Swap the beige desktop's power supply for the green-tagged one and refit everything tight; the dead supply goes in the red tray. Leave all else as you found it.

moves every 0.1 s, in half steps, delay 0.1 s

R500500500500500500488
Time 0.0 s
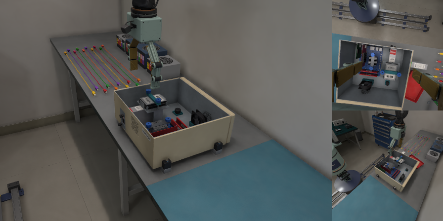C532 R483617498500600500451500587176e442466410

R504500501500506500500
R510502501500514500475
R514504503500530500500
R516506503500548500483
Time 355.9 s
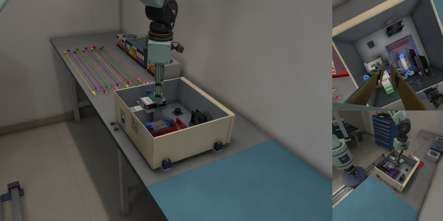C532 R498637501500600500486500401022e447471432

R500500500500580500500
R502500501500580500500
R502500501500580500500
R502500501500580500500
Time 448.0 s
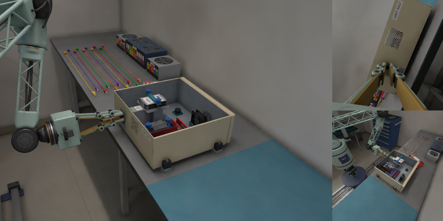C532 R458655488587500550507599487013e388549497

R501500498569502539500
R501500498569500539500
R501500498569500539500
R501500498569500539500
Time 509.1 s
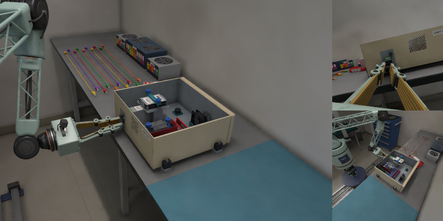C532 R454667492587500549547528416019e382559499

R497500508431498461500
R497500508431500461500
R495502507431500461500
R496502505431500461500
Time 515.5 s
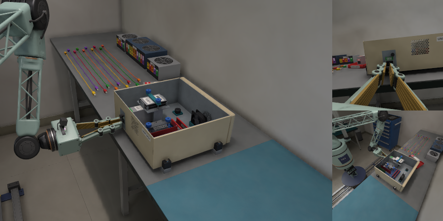C532 R455667492587500549546531417013e383559499

R502504494568500541500
R501504496563502537510
R501502498531502520506
R497500501496500499500
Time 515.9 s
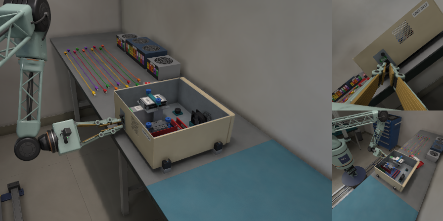C532 R455668491587500549532576443013e384560499

R497498501479500488500
R499498502475500487500
R501498503477500488500
R499498502477500488500
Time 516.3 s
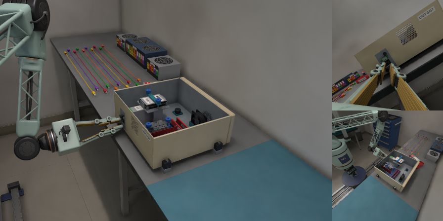C532 R455667492587501549538564433019e383560499

R499500502477500486500
R499498502477500486500
R499500502472500484500
R497498503456500476500
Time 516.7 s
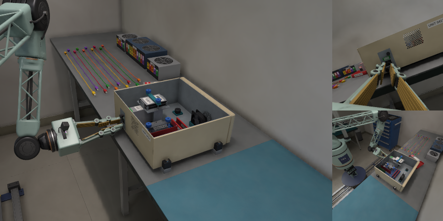C532 R455667492587500549543547423019e383560499

R496498505440500466500
R497498508433500462500
R497500508431500461500
R495502507431500461500
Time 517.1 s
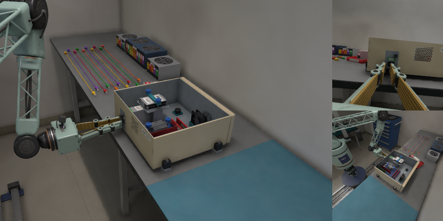C532 R454667493587500549549497413019e382558499

R494502504431498461500
R496502505431498461500
R498504506431500461500
R498504506438500465500
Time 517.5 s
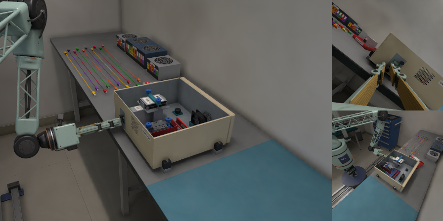C532 R454667494587500549540441430019e381559499

R497502503462500480500
hold
hold
hold
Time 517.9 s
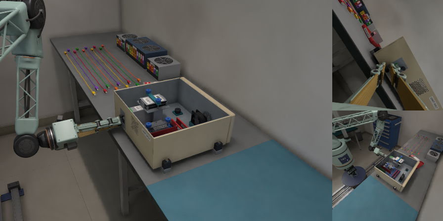C532 R453668495587501549531422446019e380558499

R503498499528500516490
R504498495558500533500
R505496493569500539500
R502498494569500539500
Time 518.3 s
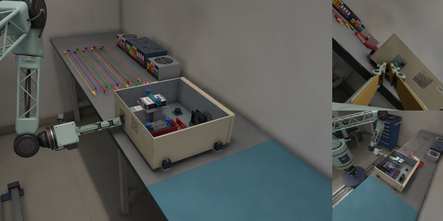C532 R454667494587501549541445427013e381558499

R502500494569502539500
R502500494571502540494
R503502492569500539500
R502502494569500539500
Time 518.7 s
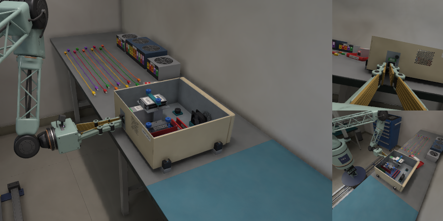C532 R455667493587500549549502413013e382558499

R502504494569502539500
R502504494568502541500
R501506496568500541500
R501506496559500536510
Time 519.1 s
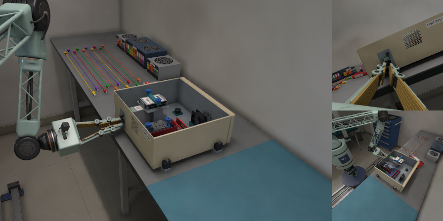C532 R455667492587500549540558429013e384560499

R498502499513502507506
R496498505459500477500
R495496507434500464500
R498496506429500462500
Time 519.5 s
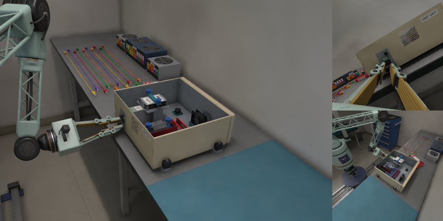C532 R455667492587500549541555428019e384560500

R496498505429500460500
R498498506431500461500
R497500508431500461500
R495500507431500461500
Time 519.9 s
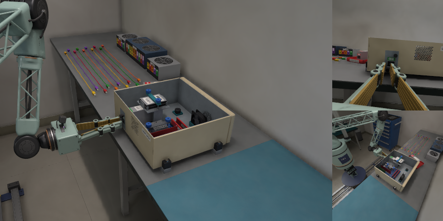C532 R454667493587500549549498413019e382558499

R495502507431500461500
R496504505431498461500
R496504505431498461500
R497504503442500467490
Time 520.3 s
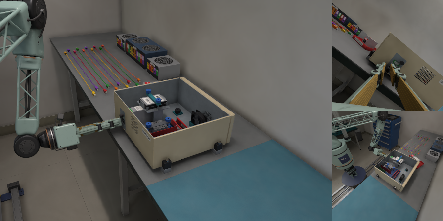C532 R454667494587500549540442429019e381558499

R500500500489500494500
R503498497540500525500
R503496497565500538500
R504498495571500540500
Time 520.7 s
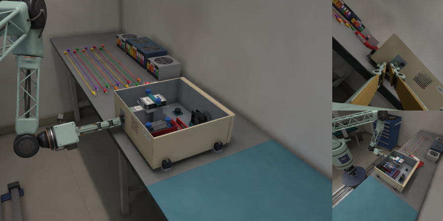C532 R454667494587501549543451424013e381558499

R504498495571500540494
R504500495571500540500
R504500495571502540500
R504502495571502540500
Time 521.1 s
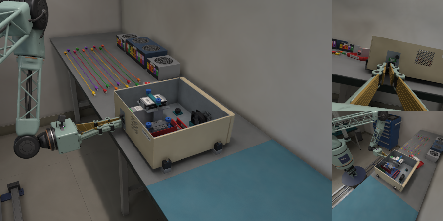C532 R454667493587500549549501413013e383558499

R504502495570500542500
R504504495570500542500
R503506497570502542500
R503506497563502537510
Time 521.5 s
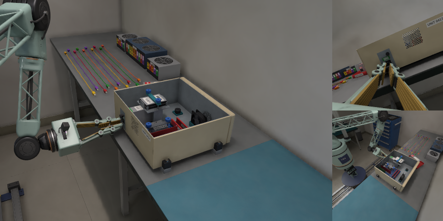C532 R455667492587500549540558429013e384560499

R500502500531500520506
R499500502496500499500
R499498502479500488500
R501500503477500488500
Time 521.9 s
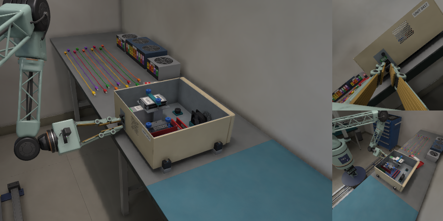C532 R455668492587500549534571439019e384560499

R500498500477500488500
R499498502477500488500
R499498502477500488500
R499498502477500486500
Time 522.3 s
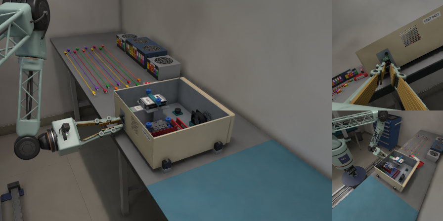C532 R455667492587501549541556428019e384559499

R497498501472500484500
R497500503456500476500
R496498505440500466500
R497498508433500462500
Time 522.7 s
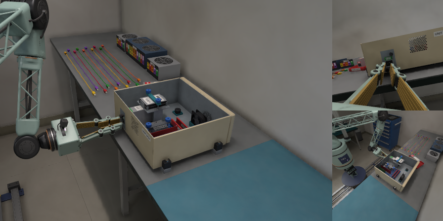C532 R455667493587501549548519414019e383558499

R497500508431500461500
R495502507431498461500
R495502507431498461500
R496502505431500461500
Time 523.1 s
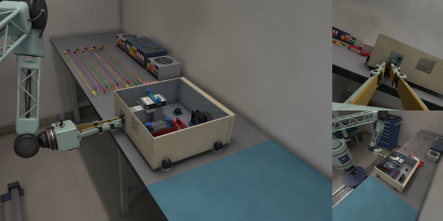C532 R454667494587500549546468418019e382558499

R496504505431500461500
R497504503445498470490
R500500500494498498500
R503496497544500524500
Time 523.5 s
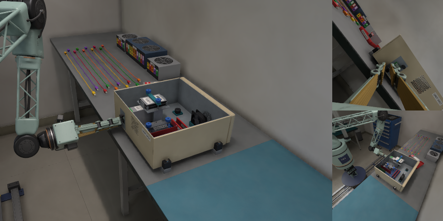C532 R453668495587501549534427441018e381558499

R504496495567500538500
R504498495571500540500
R504498495571502540494
R504500495569502539500
